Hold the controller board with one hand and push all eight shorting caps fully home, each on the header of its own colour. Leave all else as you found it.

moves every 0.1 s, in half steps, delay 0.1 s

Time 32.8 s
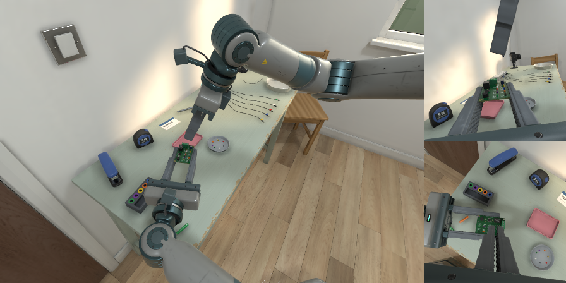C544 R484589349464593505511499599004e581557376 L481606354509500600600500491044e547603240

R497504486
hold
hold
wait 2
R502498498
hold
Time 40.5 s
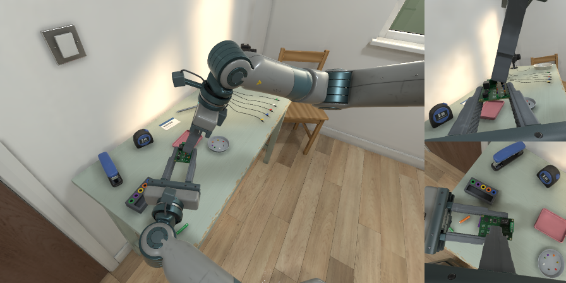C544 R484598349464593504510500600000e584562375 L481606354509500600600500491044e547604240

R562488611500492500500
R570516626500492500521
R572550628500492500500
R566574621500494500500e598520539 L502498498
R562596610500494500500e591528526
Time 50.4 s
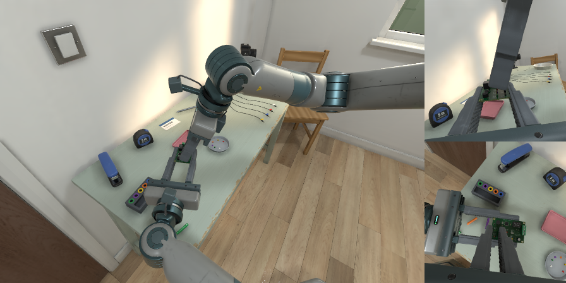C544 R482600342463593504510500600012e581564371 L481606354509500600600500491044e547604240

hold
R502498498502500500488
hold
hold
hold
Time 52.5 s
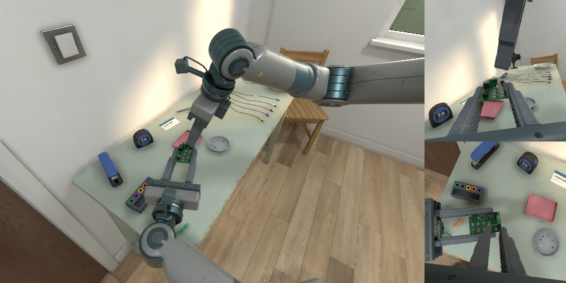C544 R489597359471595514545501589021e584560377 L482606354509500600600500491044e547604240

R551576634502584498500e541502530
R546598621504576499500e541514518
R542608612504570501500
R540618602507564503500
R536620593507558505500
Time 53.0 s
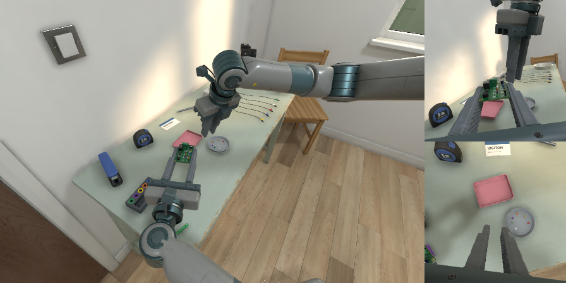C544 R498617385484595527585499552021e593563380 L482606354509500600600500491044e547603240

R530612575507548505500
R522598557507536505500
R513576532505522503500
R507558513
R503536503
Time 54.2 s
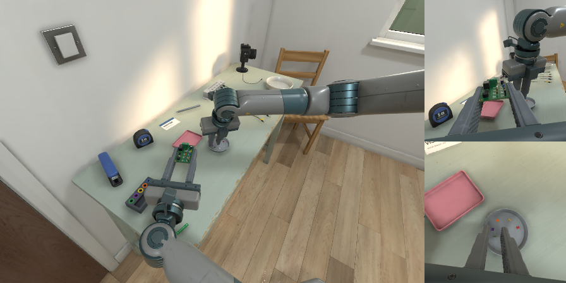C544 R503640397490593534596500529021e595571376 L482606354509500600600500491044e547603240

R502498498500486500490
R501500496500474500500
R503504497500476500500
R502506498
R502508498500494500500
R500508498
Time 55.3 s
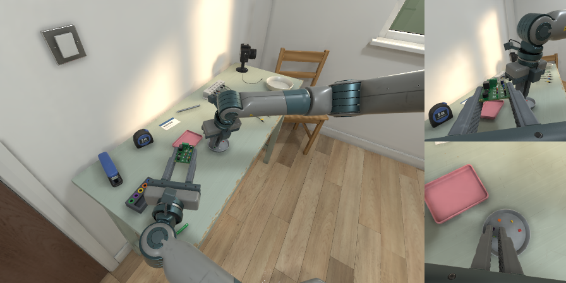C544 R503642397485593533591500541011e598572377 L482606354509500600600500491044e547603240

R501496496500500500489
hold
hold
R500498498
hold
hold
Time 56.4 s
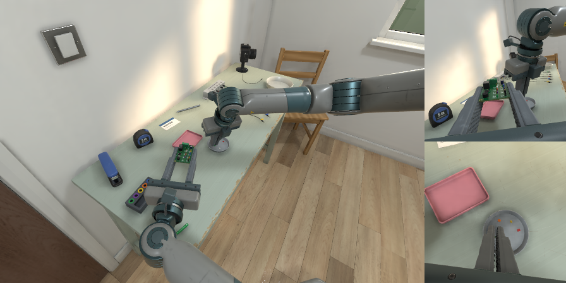C544 R503636396485593532591500542004e598570379 L482606354509500600600500491044e547603240

R474376434497466497500
R469368421495458495500
R464366409495452495500
R463368402497448497500
R459376392498444498500
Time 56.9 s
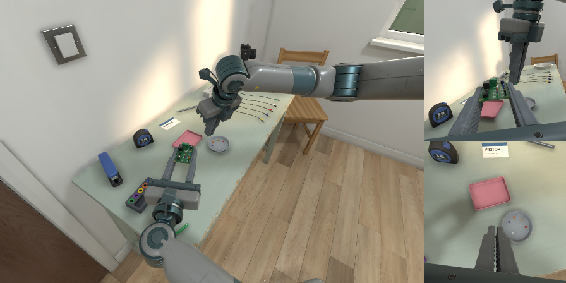C544 R496610380478594525574500567004e592559383 L482606354509500600600500491044e547603240

R455384385498438498500
R451400375498432500500
R447416366500428502500
R449440364501426506500
R450462372502430508500
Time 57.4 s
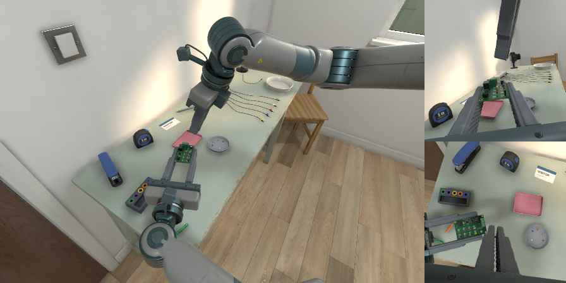C544 R485590355469594512535500594004e581550380 L482606354509500600600500491044e547603240

R463486404502448508500
R479502437501466504500
R489510468500482502500
R496508482
R498504492
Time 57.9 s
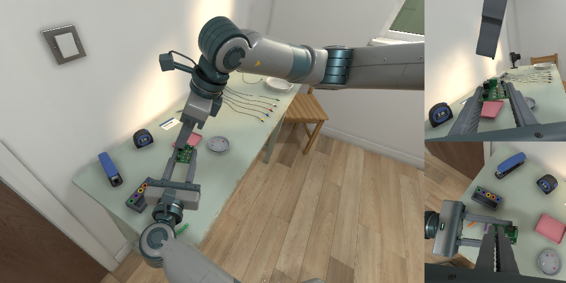C544 R479590342464593504510499599004e576550376 L481606354509500600600500491044e547603240

hold
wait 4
R504498499
hold
hold
hold
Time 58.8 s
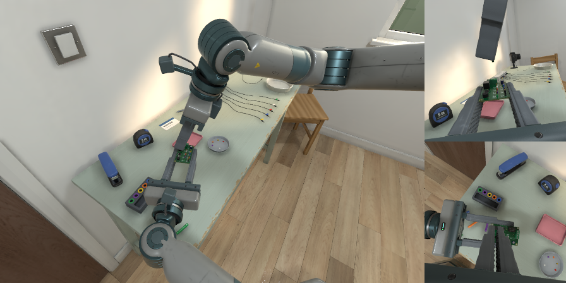C544 R479590342464593504510500600004e577550376 L481606354509500600600500491044e547603240

R502510498
R499520496
R499532496
R500538498
R502538498
R502532498
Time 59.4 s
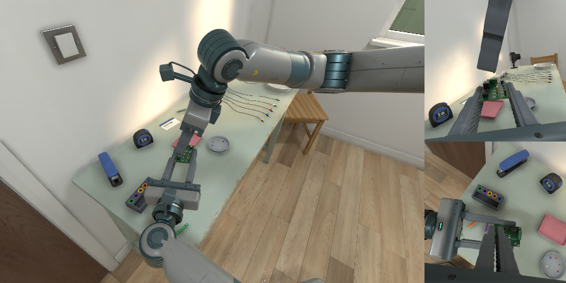C544 R479595342464593504510500600004e577553375 L481606354509500600600500491044e547603240

R502524498500500502500
R502514500
R502506500
hold
R502500498
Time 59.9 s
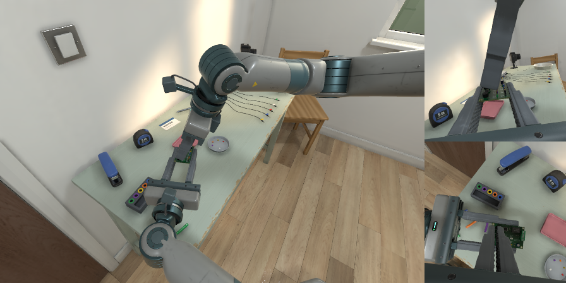C544 R479600342463593504510499600004e579555375 L481606354509500600600500491044e547603240

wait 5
R500500498
hold
R502502498
R502502498
R502504498
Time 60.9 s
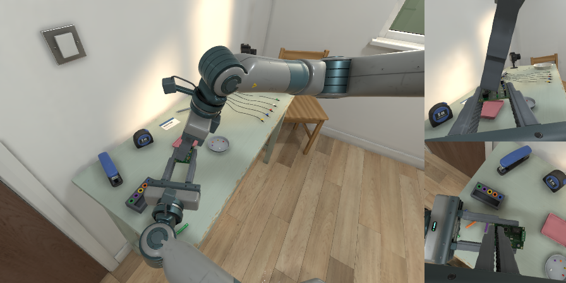C544 R479600342463593504510499600004e579555375 L481607354509500600600500491044e547603240

R502506498
R502506500
R502506500
hold
hold
hold
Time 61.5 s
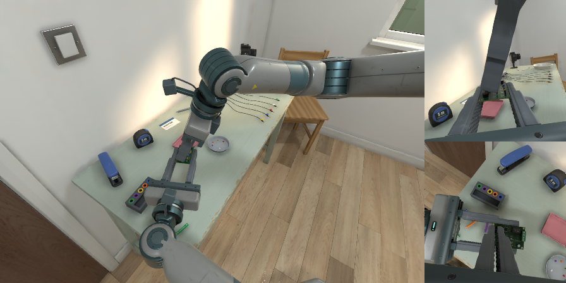C544 R479601342463593504510500600004e579556375 L482607354509500600600500491044e547603240

R502502498
R502500498
R502498498
hold
R502502498
hold
R502504498
R502506498
hold
R502508498
hold
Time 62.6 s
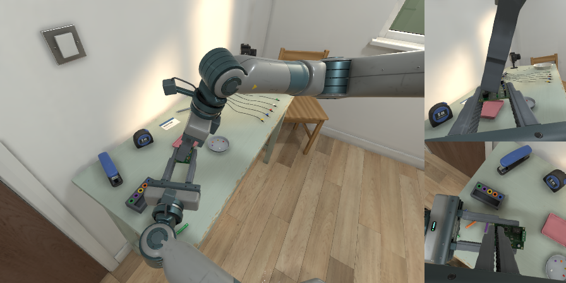C544 R479601342463593504510499600004e579556375 L481607354509500600600500491044e547603240

hold
hold
hold
R502502498
R502500498500500500510
R502498498500500500508
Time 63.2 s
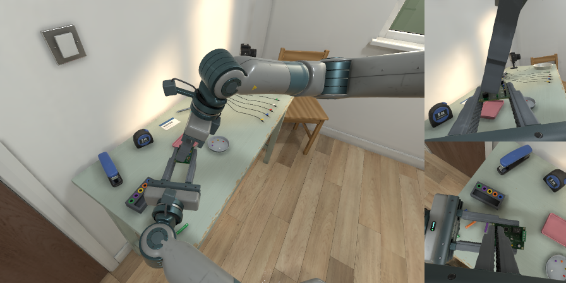C544 R479601341463593504510500600014e579556375 L482607354509500600600500491044e547603240

hold
R502494500
R502490500
R502486500
R502484498
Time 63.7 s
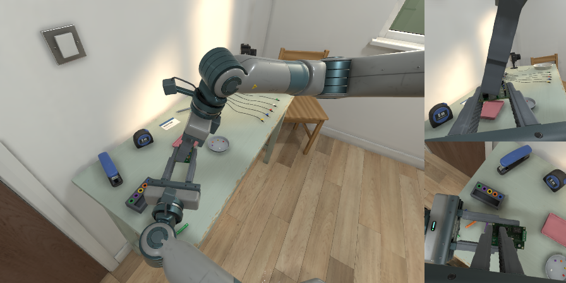C544 R479600342463593504510500600012e579555375 L481606354509500600600500491044e547603240

hold
hold
hold
R502498498500500500488
hold
hold
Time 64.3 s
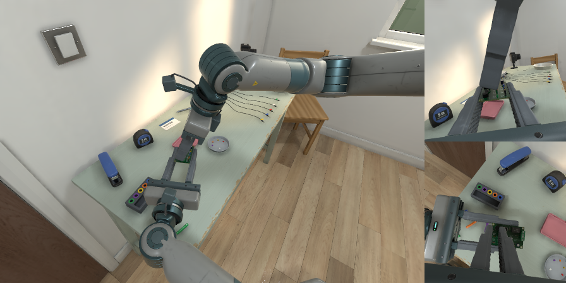C544 R479599342463593504510500600000e578555375 L481606354509500600600500491044e547603240

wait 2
R502502500
R502506500
R502512500
R502512498
R502512498
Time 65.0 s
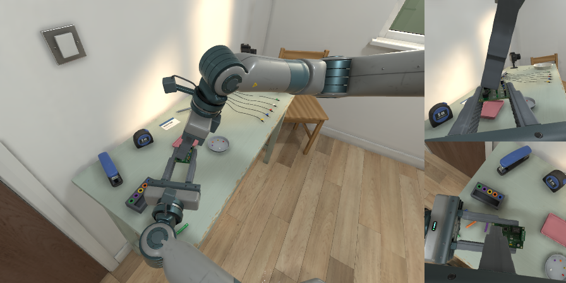C544 R479600342463593504510500600000e579555375 L481607354509500600600500491044e547603240

R502512498
hold
hold
hold
R502484500
R506464507502496498500
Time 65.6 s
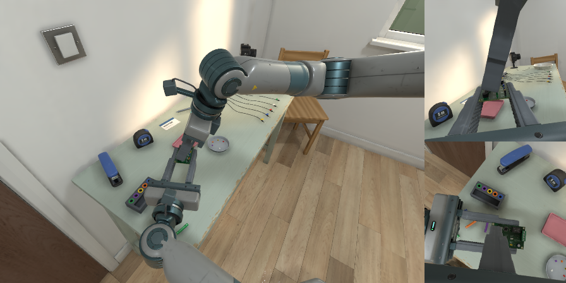C544 R479601342463593504510500600000e579556375 L481607354509500600600500491044e547603240

R518454537501476496500
R534458575502454491510e535464550
R548480609502434489509
R556502627502424489518
R557524633500420492500
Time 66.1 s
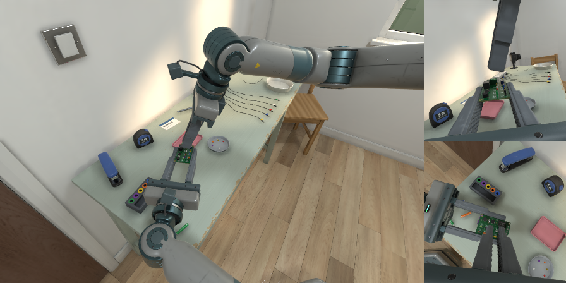C544 R485596354468595496483498599011e587549385 L481606354509500600600500491044e547604240

R558544631499420494500
R555564623498422498500
R552580618498428500500
R548594610497432503500
R547602605497436503500
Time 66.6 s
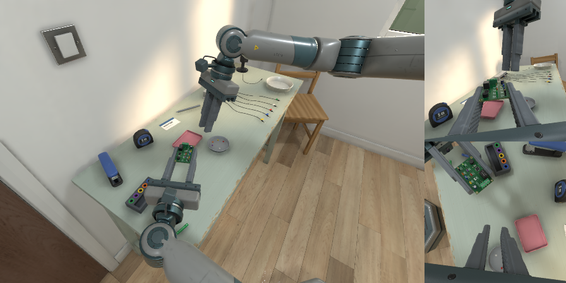C544 R496607381478595479434501575021e597548391 L482606354509500600600500491044e547604240

R543608597495440505500
R541610589495446505500
R534602575497454507500
R528588555499464504500
R517570533501478504500
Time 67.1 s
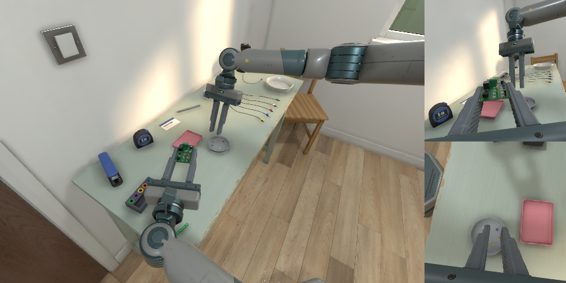C544 R505630400485593467410501544021e591552386 L482606354509500600600500491044e547604240

R509554514
R505534503
R503518497502498500500
R502506498
hold
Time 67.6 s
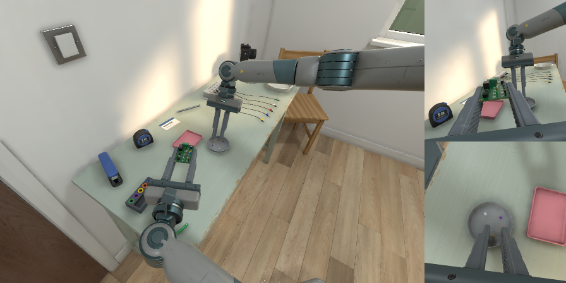C544 R507639404486593466407500537021e585553382 L482606354509500600600500491044e547604240

hold
hold
hold
R503496495
R503496495502500500492
R505498495500502500500
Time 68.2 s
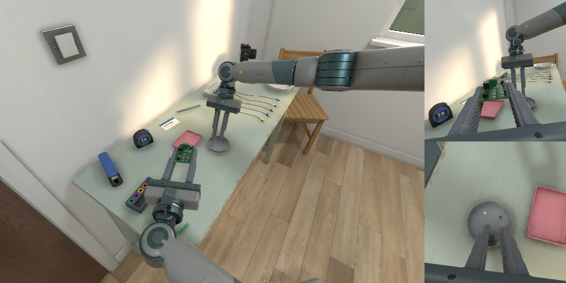C544 R506640404487593467407500537021e585553381 L482606354509500600600500491044e547604240

R505500493
R505502493500502500500
R503504493
R503504495
R503506495
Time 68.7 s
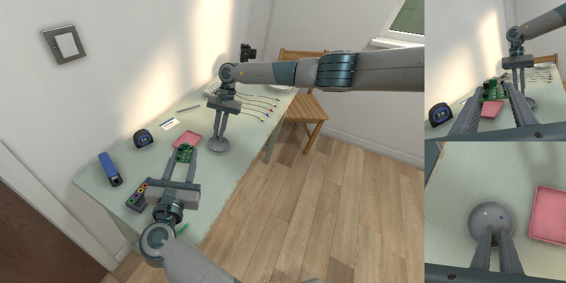C544 R507641403486593467408500538013e585554381 L482606354509500600600500491044e547604240

R503504495
R503502495
hold
R503498495
hold
R503496495500500500487
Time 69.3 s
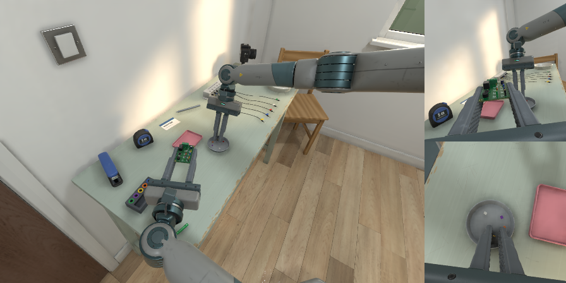C544 R507642403486593467408500538013e585554381 L482606354509500600600500491044e547604240

hold
hold
hold
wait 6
R503494493
hold
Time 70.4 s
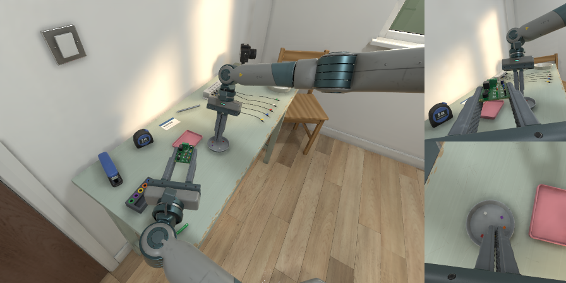C544 R507642403486593467408500538004e585554381 L482606354509500600600500491044e547604240

hold
hold
R503474493
R502450489502502500500
R495424475504514499500
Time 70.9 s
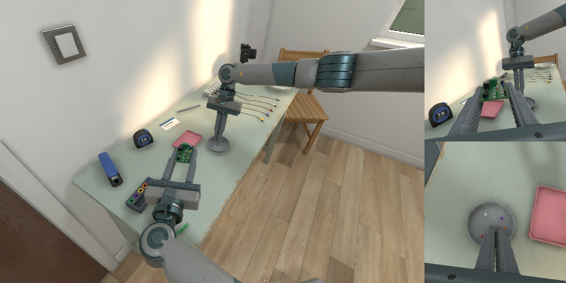C544 R506639402487593467408500539004e587554383 L481607354509500600600500491044e547604240

R487410456503528497500
R475400432503544497500
R468392415505556495500e536488525
R463388402505564497500
R459386394503570497500
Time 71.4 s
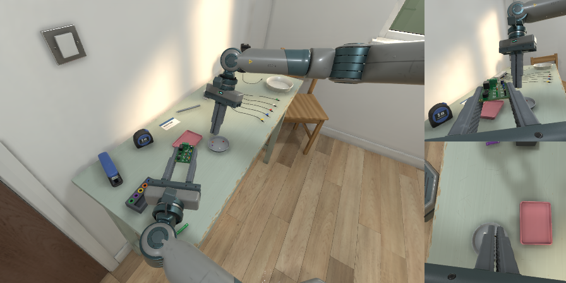C544 R501619390480595477424500564004e598551390 L482606354509500600600500491044e547604240

R458388390502574500500
R456394387500576502500
R455402383501578504500
R452408379499580506500
R452416381498580509500
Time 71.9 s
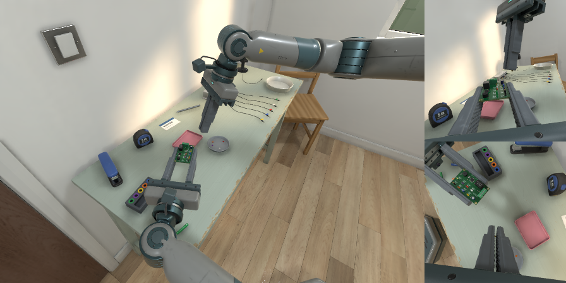C544 R491598367470595492468498595004e593547389 L482606354509500600600500491044e547604240

R454426387496576511500
R465450411496560509500
R477476441497540507500
R489494468499522504500
R496502482498512502500
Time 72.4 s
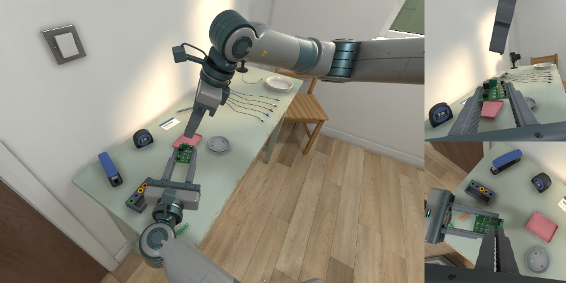C544 R484589351464593503507499600004e583548382 L481606354509500600600500491044e547604240

R498502490
hold
hold
hold
hold
hold
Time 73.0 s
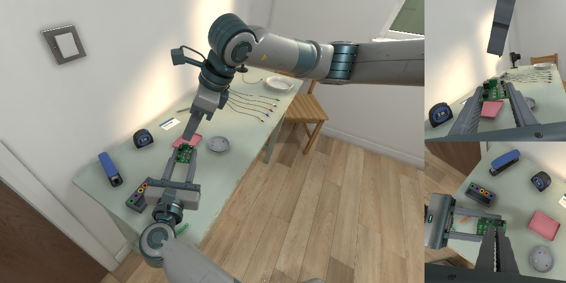C544 R483589350464593504509500600004e582548382 L481606354509500600600500491044e547604240

hold
R502498500
R500500500
hold
hold
R502498498
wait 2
R502508500
R504520499
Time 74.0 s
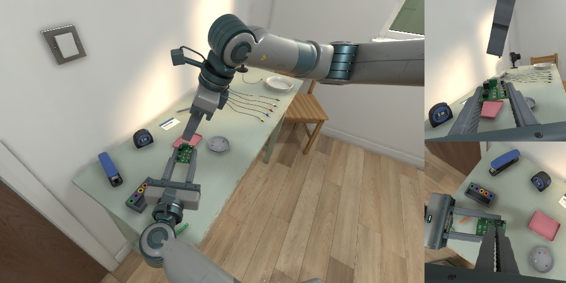C544 R483590350464593504509500600004e582549382 L482606354509500600600500491044e547604240

R502534500
R502540498
R502538498
R502532498
R502524498
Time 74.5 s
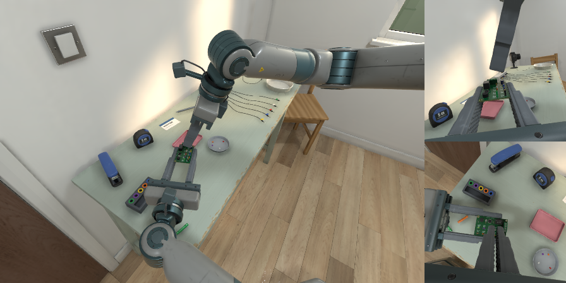C544 R483597351464593504509500600004e584552381 L481606354509500600600500491044e547604240

R502516498
hold
hold
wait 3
R500500498
hold
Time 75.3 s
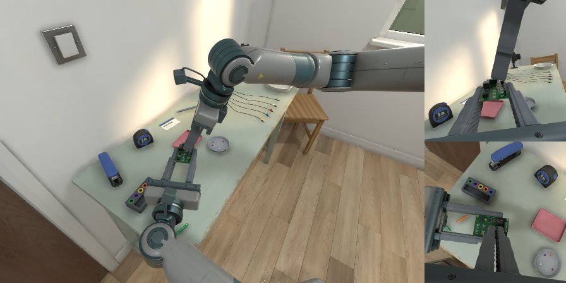C544 R483600351464593504509500600004e584553381 L482606354509500600600500491044e547604240

R500502498
R502502498
R502502498
R502502498
R502504498
